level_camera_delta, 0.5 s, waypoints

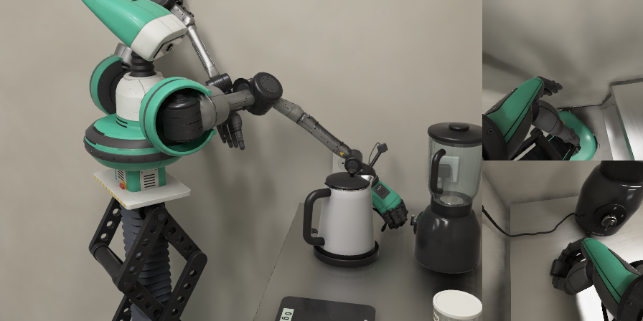R 433 801 1667, 25 86 44, 64 19 -75, 37, tips 16 22 124, 21 72 125, 4 75 125, -12 75 122, -27 75 109. L -19 610 1799, 26 94 -20, 8 -23 -97, 96, tips 15 12 123, 21 -106 124, 4 -106 125, -13 -107 122, -28 -104 102. Camera 1739, -1 35 94, 100 3 0

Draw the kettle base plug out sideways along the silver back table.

R500498501500500500514t499491500i500508500m500506500r500506500l500507500 L500500500
